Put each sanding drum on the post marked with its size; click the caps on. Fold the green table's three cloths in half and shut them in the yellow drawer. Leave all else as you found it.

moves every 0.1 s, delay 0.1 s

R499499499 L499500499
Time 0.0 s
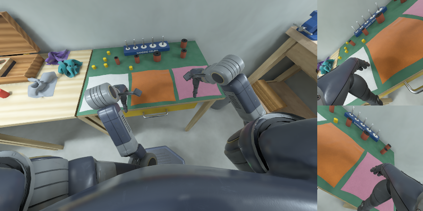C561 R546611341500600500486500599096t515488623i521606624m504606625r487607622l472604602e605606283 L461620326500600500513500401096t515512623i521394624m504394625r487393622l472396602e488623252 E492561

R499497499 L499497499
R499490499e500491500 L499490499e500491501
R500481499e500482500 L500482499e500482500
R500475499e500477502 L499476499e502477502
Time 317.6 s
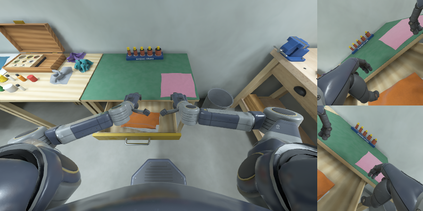C556 R529638346498596529491471595060t515509624i524584625m506584625r490541566l479539559e610589289 L475638346503596529490529405060t514491624i523416625m506416625r490460566l479460559e396600279 E500556

R536503516505500500500 L537502516506500499500e532514525
R535502516505500501500 L537502516506500499500e533511523
R534502515505501501500 L535503516505500500500e533508521
R532503514505501501500 L533503515505500499500e531506519
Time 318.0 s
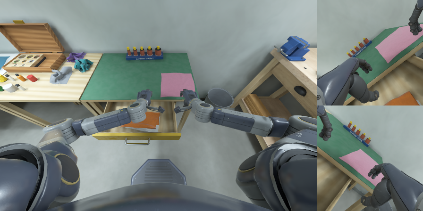C556 R545639354497593536491464593060t515509624i524584625m506584625r490541566l479539559e620584278 L491638354504593536491536407060t514491624i523416625m506416625r490460566l479460559e410606291 E500556

R530504513505500500500 L531503514505500499500e528504516
R527503512505500500500 L528503512506500499500e526503513
R522503510505500501500 L523503510506500499500
R518503508505500501500 L518503508505500499500
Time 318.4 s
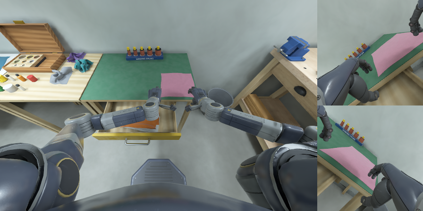C556 R559640360497590543492457590060t515509624i523584625m506584625r490541566l479539559e623583269 L505640361504590542491543410060t514491624i523416625m506416625r490460566l479460559e423608298 E500556

R512503507505501500500 L512504506505500499500
R507504505505501500500 L507504504505500500500
R503505502 L503505502503500500500
R500506500 L500507501
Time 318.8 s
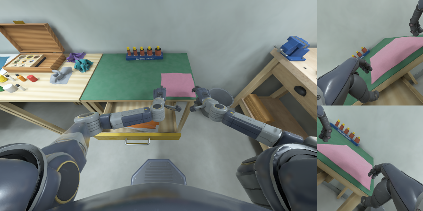C556 R565642364496587549493451587060t515509624i524584625m506584625r490541566l479539559e623589262 L511642364504587549491549413060t514491624i523416625m506416625r490460566l479460559e429609300 E500556

R499508500 L499509501
R499509501 L499509501
R499510501 L499509500
R499509500 L499509500
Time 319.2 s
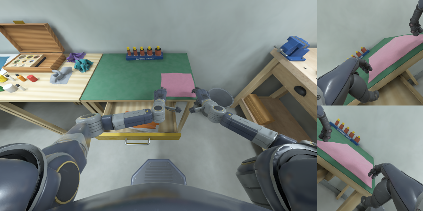C556 R565646364496587550493450587060t515509624i523584625m506584625r490541566l479539559e621593261 L512646365505587550492550414060t514491624i523416625m506416625r490460566l479460559e430611299 E500556

R499506499 L499507500e501499501
R500504499 L499504499
L499501499
hold
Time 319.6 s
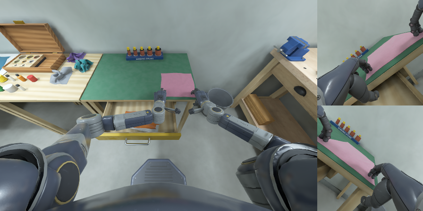C556 R565649365496587550493450586061t515509624i523584625m506584625r490541566l479539559e620596260 L512649366505587550491550414060t514491624i523416625m506416625r490460566l479460559e430611299 E500556

R499500500
hold
hold
R499501498501500500500e500500500 L500501498501500500500m500501500
R499501497e499504496 L500502497
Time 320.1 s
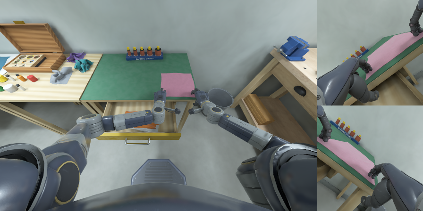C556 R565649365496587550493450586061t515509624i524584625m506584625r490541566l479539559e620597260 L512649366505586550491550414061t514491624i523415625m506415625r490460566l479460559e430611299 E500556

R500502495502500500500e497510489 L499502495502500499500
R500502493504500501500e495513484 L499502492504500499500
R499502491505500501500m500497500e493516481 L500502490505500500500i500502500m500504499
R499502491505500500500i500498500m500496500e490518479 L500502490505500500500
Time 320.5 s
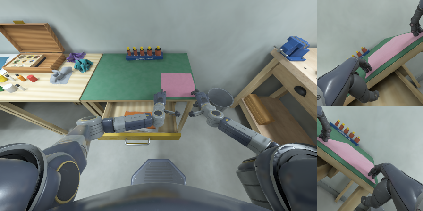C556 R565650363496584554493446584063t515509624i524586625m506587625r490541566l479539559e618600256 L512650363505584554492555417062t514491624i523414625m506413626r490460566l479460559e430612297 E500556

R499502491504500500500e489518478 L500502490504500499500m500504499
R499502491504500501500i500498500m499496500e487517478 L499502491504500499500i501503500m500504500
R499502491505499501500i500497500m499496500e485518477 L499502491505500500500
R500502491505499500500m500495500e483517477 L500502490505500500500i500503500m500504500
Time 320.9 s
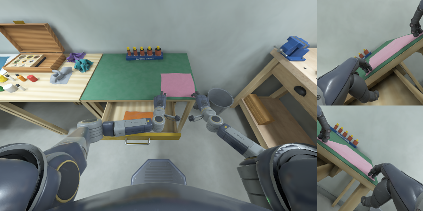C556 R565650360495580560494440580062t515509624i524585625m506586626r490541566l479539559e614608246 L512650360506580560493560421061t514491624i524415625m506415625r490460566l479460559e429615295 E500556

R500502492505500500500e484515480 L500502491505500500500
R499502492504500500500e486512483 L499502492504500500500
R499502493503500500500m500496499e489508487 L499502493503500499500i500499500
R499502494503500501500e492505491 L500501494503500499500
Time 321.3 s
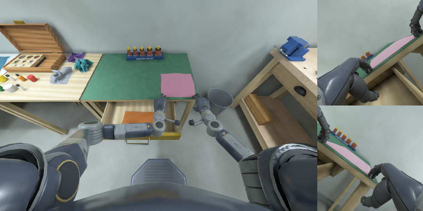C556 R565651357495575566493434575061t515509624i524583625m506585626r490541566l479539559e607614237 L512651357506575566493566425060t514491624i524417625m506415625r490460566l479460559e429616293 E500556

Ri500501500m500495499e497502495 L500501495
R499501497501500500500e501499499 L500501496501500500500m500504500
Re502498501 L500500498501500500500
hold
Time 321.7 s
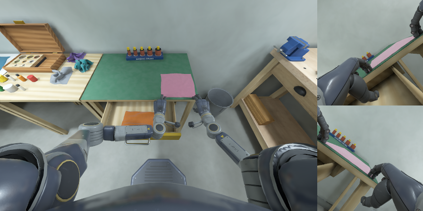C556 R565651356495573568494432573061t515509624i524584625m506585625r490541566l479539559e605616234 L512651356506573568493568427061t514491624i524416625m506415626r490460566l479460559e429617292 E500556

Lm500505499
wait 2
R500497499e508495505 L500497499499500500500
R500493500498500500500 L500494500498500500500
R500491504497500500500 L499491504497500500500
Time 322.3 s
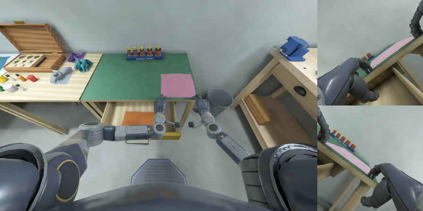C556 R565651356495573568494432573060t515509624i524584625m506583625r490541566l479539559e606615235 L512651356506573568493568427060t514491624i524416625m506416625r490460566l479460559e430617292 E500556

R500491507496500499500m500501500 L498490508496500500500m499500500
R499493510494500499500m500503500 L499492511495500501500m500497500
R499495512493500499500m500504500 L499495513494500501500
R499497513494500499500 L499497514494500500500m500497500
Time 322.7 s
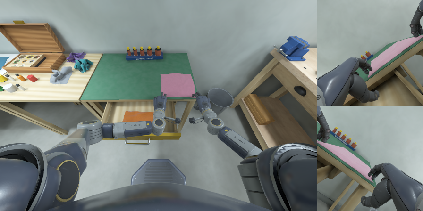C556 R565648359495578562494437578060t515509624i524584625m506582625r490541566l479539559e614607244 L512647359506578563493563423059t514491624i524416625m506419625r490460566l479460559e429615294 E500556

R500498512495500500500 L499498514494500500500
R499501508496500500500 L500502510495500500500
R499503505497500499500 L499504506497500500500
R500504503497500499500 L499504502498500500500
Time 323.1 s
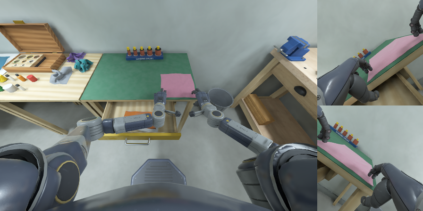C556 R565648364495583556493444583061t515509624i524584625m506584625r490541566l479539559e619600255 L512648364505583555492556417060t514491624i524416625m506416625r490460566l479460559e430613296 E500556

R500504501 L499504500498500500500
R499504500499500500500 L499504500e500497503
R499503499 L499503499m500500501
R499503498 L499504498
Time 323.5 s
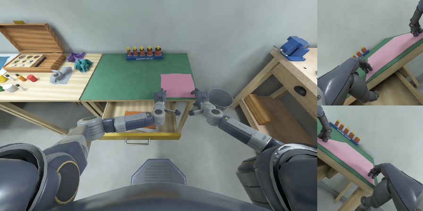C556 R565649365496585553493447584061t515509624i524584625m506585625r490541566l479539559e619599258 L512649365505584553492554416060t514491624i524416625m506415624r490460566l479460559e430613297 E500556

R499503496500500500500m500499501 L499504497500500500500
R499503494501500500500 L499504495501500500500m501501501
R499503493502500500500m501496501 L499504493501500500500
R499503492502500501500i500497500 L499503492502500500500m501504500
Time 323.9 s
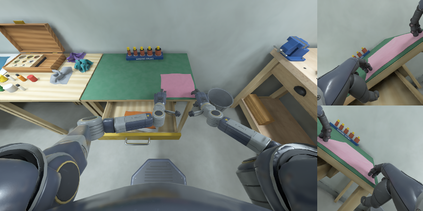C556 R565650364496584554493446584064t515509624i524586625m506588626r490541566l479539559e618600256 L512650364505583555492555417062t514491624i524414625m506413625r490460566l479460559e430613297 E500556

R498503491502499501500m500493500 L500503491502500500500i499504501m500506500
R498502491502499500500m500491499 L500503491502500500500m500507499
R498502493502500500500i500495501m500490499 L500503492i499506500
L500503495500500499500m500508499
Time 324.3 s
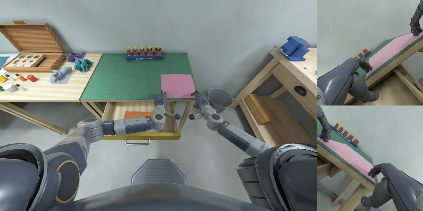C556 R565650361495582558493442581064t515509624i524586625m506589626r490541566l479539559e616605250 L512650362505581558492558419064t514491624i524412626m507412626r490460566l479460559e430615295 E500556

Rm500491498 Li499507500m499508499
Ri500495500m500491498 L500502497m499508499
Li500507500m499509499
Rm499491499
R499503497 L500503497
R499503496i500495499 L500503496500500501500i500507500m500509499
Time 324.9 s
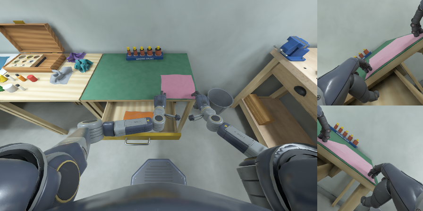C556 R565650361496581559493441580062t515509624i524585626m507585625r490541566l479539559e615606248 L512650361506581559493559420061t514491624i523415626m506414625r490460566l479460559e430615294 E500556

R499503495500500500500 L500504495
R499504494501500500500 L500504493501501500500
R499504493501500500500m500490499 L500504491
R499504493501499500500 L500504491501500500500
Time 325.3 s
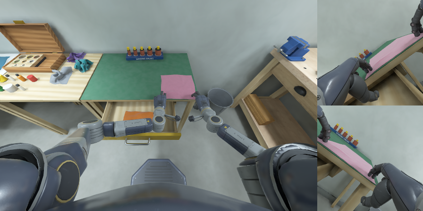C556 R565650360496580560493440579062t515509624i524584625m506586625r490541566l479539559e614608246 L511650361505579561493561421061t514491624i524415626m506415626r490460566l479460559e429615294 E500556

R499504493502499500500m500490498 L501504491501500500500i500507499m500509498
R499504493i499496500m500490498 L501505491501500500500
R499504492501500501500m500490498 L500505491501500500500
R499504492502500501500m500490498e494505490 L500505492501500500500
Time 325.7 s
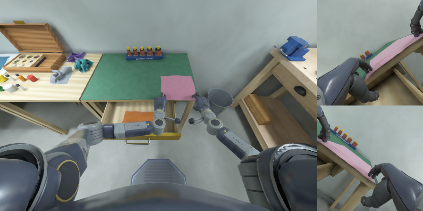C556 R565651358495578563493437577061t515509624i524584625m506585625r490541566l479539559e611611241 L512650358506577563493563423060t514491624i524416625m506416625r490460566l479460559e430616293 E500556

R499504493 L500504491501501500500i499506500
R499504493501500500500e499500495 L501504491501501500500
R499504493501500500500i500496501m500490499e498500495 L501504492501500500500m499508499
R500504494501499500500e500499497 L501504492501500500500
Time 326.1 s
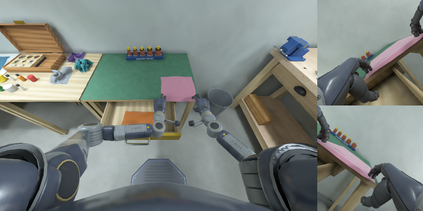C556 R565651356495575566494434575061t515509624i523584625m506585625r490541566l479539559e609613237 L512651356506575566493566425060t514491624i524416625m507416625r490460566l479460559e429617291 E500556

R500504494e502498499 L500504493
R499503496500500500500e502498500 L500504495
R499503497
Ri500495499
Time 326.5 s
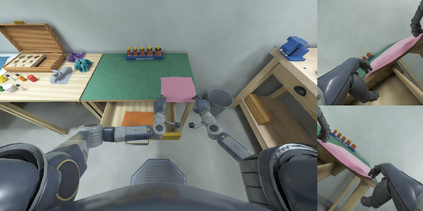C556 R565651355495574567494433574061t515509624i523585626m506585625r490541566l479539559e609612236 L512651355506574567493567427060t514491624i524415625m506416625r490460566l479460559e429618291 E500556

Li500507500
hold
Lm500508499
Ri500495500
R499501498e503498502 L500501497500500500500
R499498499501500500500m500490498e505496504 L500498498501500500500
R500497499502500500500i500496500e506495505 L501497498502501499500
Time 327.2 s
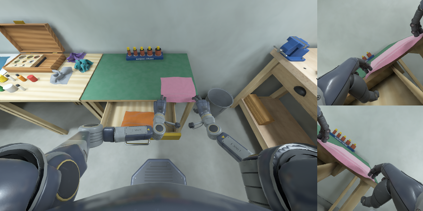C556 R565651355495574567494433574060t515509624i524584625m506584625r490541566l479539559e609612236 L512651355506573568493568427060t514491624i524416625m506417625r490460566l479460559e429618291 E500556

R500497499m500494499e505495504 L500497498m501504500
R499497499501499500500i500503500m500497500e503497502 L500497499501500500500i500500501m501501500
Ri500504500m500500501e501499501 Li500495500m501497501
Ri500504500m500506501 L499500499i500494500m500494501
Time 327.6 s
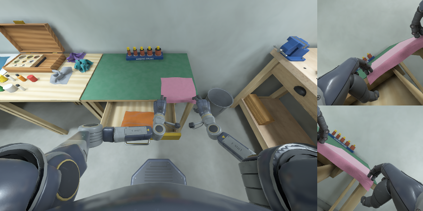C556 R565650355494572569494431572055t515509624i524580625m506576624r490541566l479539559e611610237 L512650355507572569493569428054t514491624i524422625m507422625r490460566l479460559e429618291 E500556

Rm500508501
Lm499496500
hold
R499500499 Lm500499500
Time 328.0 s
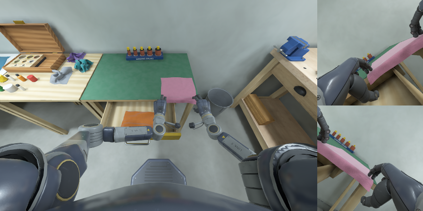C556 R565650355494572569493431572060t515509624i524584625m506583625r490541566l479539559e611610237 L512650355507572569493569428059t515490624i524416625m507417625r490460566l479460559e429618291 E500556

R498500499m500501500 L498499500
hold
hold
hold
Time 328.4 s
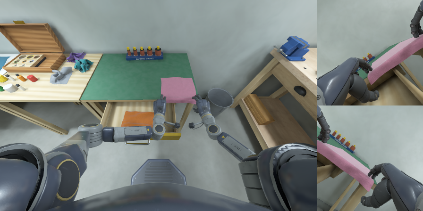C556 R565650355494572569494431572061t515509624i524584625m506584625r490541566l479539559e611610238 L511650355507572569493569428060t515491624i524416625m506416625r490460566l479460559e429618291 E500556

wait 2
R499497501t500504500i500496500m500496500 L500498501t500495500i500504500m500504500
R499495503t500505500i500495500m500495500 L500496503t500494500i500505500m500505500
R499496503t500505500i500495500m500495500 L499496503i500505500m500505500
R499497501t500504500i500495500m500495500 L499496501t500496500i500505500m500505500
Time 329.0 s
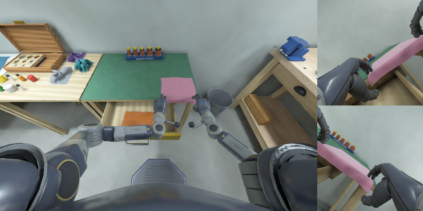C556 R564649356494572569494431572053t515512624i524580625m506581625r490541566l479539559e611610238 L511649356506572569493569428052t515486624i524420625m506419625r490460566l479460559e429617291 E500556

R500497501t500504500i500495500m500495500 L499497500t500496500i500505500m500505500
R500496501t500504500i500495500m500495500 L499497500i500505500m500505500
R499497500t500504500i500495500m500495500 L500497501t500496500i500505500m500505500
R499497500t500504500i500495500m500495500 L500497501t500496500i500505500m500505500
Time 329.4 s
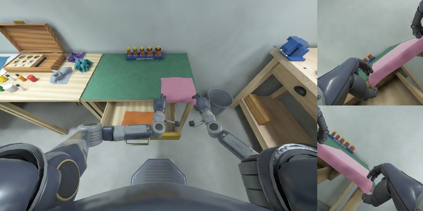C556 R565647357494572569493431572043t515517624i524574625m506575625r490541566l479539559e612610239 L511648356506572569493569428042t515482624i524426625m506425625r490460566l479460559e429617292 E500556

R499497501t500504500i500495500m500495500 L499498501t500496500i500505500m500505500
R499497501t500504500i500495500m500495500 L499498500t500496500i500505500m500505500
R499497501t500505500i500495500m500495500 L499497500t500496500i500505500m500505500
Rt500505500i500495500m500495500 L499497501t500496500i500505500m500505500
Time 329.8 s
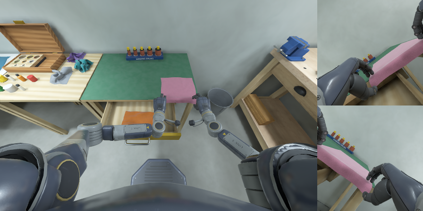C556 R564647357494572569493431572032t515522625i524568625m506568625r490541566l479539559e612609240 L511647357507572569493569428031t515477624i524432625m506432626r490460566l479460559e429617292 E500556

R500497500t500505500i500495500m500495500 L499498501t500496500i500505500m500506500
R500497501t500505500i500495500m500495500 L500498501t500496500i500505500m500506500e500497504
R499497501t499505500i500495500m500495500 L500497501t500496500i500506500m500506500
R499497501t499505500i500495500m500495500 L499497501t500496500i500506500m500506500
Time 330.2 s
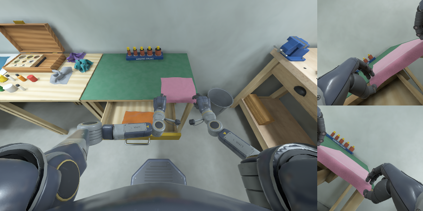C556 R565646358494572569493431572020t516528625i524562625m506562625r490541566l479539559e612609240 L512646358507572569493569428020t515473624i524438626m506439626r490460566l479460559e429616293 E500556

Rt500505500i500495500m500495500 L499497500t500496500i500506500m500506500
R500497500t500505500i500495500m500495500 L499497500t500496500i500506500m500506500
R500497500t500505500i500495500m500494500 L499497500t500495500i500506500m500506500
R500498500t500506500i500494500m500494500 L499498501t500495500i500505499
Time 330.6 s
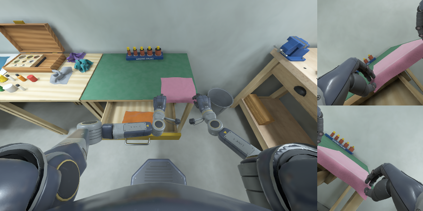C556 R565645358494572569493431572008t515534625i524556626m506556626r490541566l479539559e613609241 L511645358507572569493569428007t515468624i524445626m506446626r490460566l479460559e428616293 E500556

R499499500t500506500 Lt500495500
R499499500t500506500 L500499499t500495500
Rt500503499 Lt500495500
Rt500507497i499496498m500496498r500500499 Lt500495500
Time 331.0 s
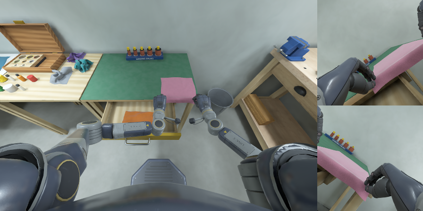C556 R565644359494572569494431572000t515540625i524551626m506551626r490541566l479539559e613608242 L511644359507572569493569428000t515462624i524450625m506449626r490460566l479460559e428615293 E500556

Rt501513495i498493497m499493496r500500497l500500498 Li500499501
Rt502515494i498493497m499493496 Lt500494498i499502499m500503498r500500499
Rt501505499i499498500m500498499r500500497l501500497 Lt501486495i498507498m499507496r500500497l500500498
Rt500502500i499499500m500499500r500500497 Lt502479491i497511496m499510494
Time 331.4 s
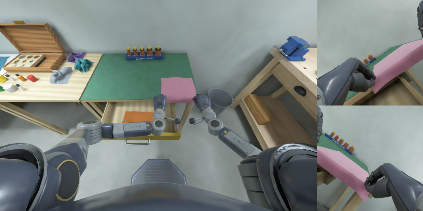C556 R565644359494572569494431572000t515543623i524550625m506549625r490541563l479539557e613608242 L512644359507572569493569428000t515459624i523449625m507450625r490460566l479460559e429615293 E500556

Rr500500497l500500498 Lt501487495i498507498m499506497r500500497l501500497
Rr500501498l500501498 Lt500497499i500503499m500502499r500500497
Rt501503499m500499499r500501500l500501499 Lt500499499i500501499m499500500r500500497l501500498
Rr500500501l500500501 Lr500500497l500500498
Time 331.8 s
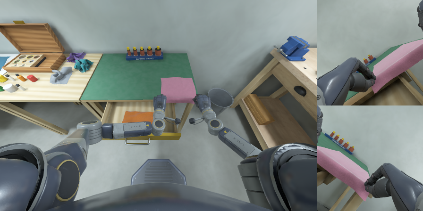C556 R565644359494572569494431572000t514540625i523548625m506550625r490541560l479540555e613608242 L512644359507572569493569428000t515458624i524450625m506451625r490460562l479460556e429615293 E500556

Ri501501500r500500502 Lr500499498
Ll500499499
Lr500499500
Li499502499m500502499
Lt501497499m500501499l500500501
hold
Rt500503499 Li500502500r499500501
hold
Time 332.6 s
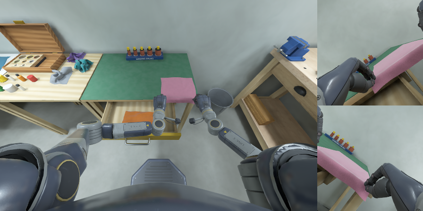C556 R565644359494572569494431572000t515540625i523548625m506550625r490541562l479540556e613608242 L512644359507572569493569428000t515458624i523449625m506450625r490459560l479459555e429615293 E500556

Lm500502500
hold
hold
hold
Li499502499
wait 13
Rt500503498
hold
Rt500504498m500498499r500500499
R499499498t501503499i501505502m500499500 Lt500498499i500501499m500500499
R498498496501501500500t500495501i503511502m500508501r500500501l500500501 L500498497t500506501i501493501m501492501r500500502l500501501
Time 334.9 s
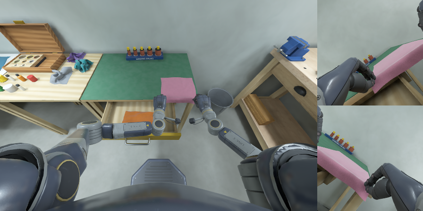C556 R565644359494572569494431572000t514540624i523547625m506550625r490541562l479540556e613608242 L512644359507572569493569428000t516459624i524450625m506451625r490459561l478459555e429615293 E500556

R498497494t500483501i502522502m501518501l500500502 L501497496501500500500t500517501i502483501m501482501r500500503l500500502
R499498495501500501500t500477501i501524501m500522501r500500502 L500499496502500500500t500523500i502476500m500479500r500499504l500500502
R499500497502500501500t500482500i499519499m500519500r500500502l500500502 L499501496t500518500i500481499m500481499r500500502
R499502497i499511498 L499501497i498489500r500500502l500500502
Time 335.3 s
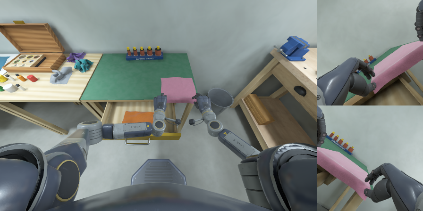C556 R564644357494571570495430571025t514526625i525566627m507565626r490541563l478540558e612609240 L512644358507571570493570429023t515473625i525435626m507435626r490459563l478460557e429616293 E500556

R499502497501500500500r499500502 L499501498501500499500i498496500
R500502498501500500500t501500500 L499502498502500499500
R500502498501500500500r500499501l501499501 L499502498r500501501l501501501
R500502498501500500500 L499502498501500500500
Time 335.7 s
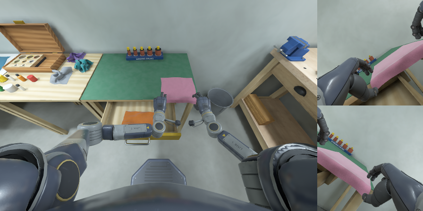C556 R564645357494570571495428570045t515517624i524576625m507576625r490541565l478540559e611610238 L512645357507570571494572431044t515482624i524424625m507424625r490459565l478460559e429616292 E500556

R500502498 L499502498501500500500
R500502498501500500500e502498503 L499502498501500500500
R499502498502500500500e504496506 L499502498502500500500
R499503499e505496507 L499503499
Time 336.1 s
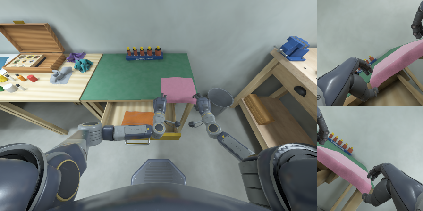C556 R564646356494569572495427569044t515518625i524577625m507576625r490540566l479539560e611611238 L512646357507569572494573432044t515483624i524424625m507424625r490460566l479461560e429617292 E500556

R500503499501500500500e504497506 L500504499501500500500
R500503499501500500500e502498504 L500503499501500500500
R499503499501500500500 L499503499
R499504500501500500500 L499505500
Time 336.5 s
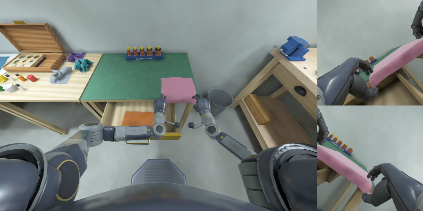C556 R565647356494567574495426567044t515518625i524577625m507576625r490540566l479539560e612609240 L512647357507567574494574433044t515483624i524424625m507424625r490460566l479461560e429617292 E500556

R499506501 L499506500
R499506501 L499506501
R499505500 L499505501
R500504500 L499503500m500500501
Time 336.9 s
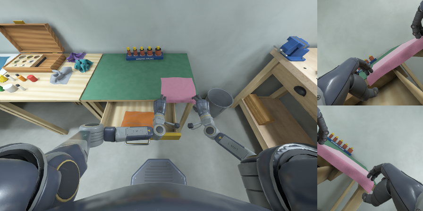C556 R564650357494567574495425567044t515518625i524577625m507576625r490540566l479539560e612610241 L512650357507567574494574433044t515483624i524424625m507424625r490460566l479461560e430618291 E500556

L499503501
R500503502i499499500 L499503503500500500500
R500503504 L499503505
R500502506i499498500 L499503506i500501500
